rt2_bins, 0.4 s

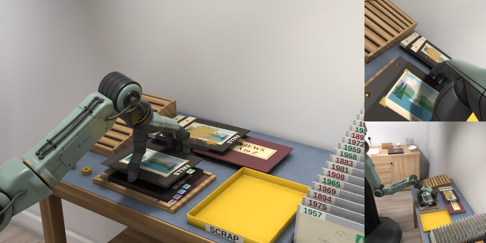R 506 304 55, 1 2 -100, 70 71 2, 115, tips 20 -26 140, 28 138 140, 6 140 141, -16 138 138. Base. Camera 394 -822 666, 14 90 -41, 99 -17 -2

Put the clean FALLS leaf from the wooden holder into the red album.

0 129 128 123 128 128 128 0 128 128 128 128 128 128 128 128 128 128 128 128 128 128 128
